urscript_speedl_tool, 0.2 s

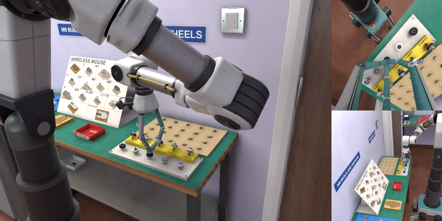R -80 488 797, 0 100 0, 36 0 93, 0, tips 0 -4 199, 7 4 199, -6 3 200. Camera 545, -2 40 92, 100 5 0

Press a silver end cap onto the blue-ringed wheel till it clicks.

speedl(in_tool([0.001, 0.001, 0.012, 0.00, 0.00, 0.00]), a=5)
rq_move(248)
set_thumb([0.000, 0.000, 0.000])
set_index([0.000, 0.000, 0.000])
set_middle([0.000, 0.000, 0.000])
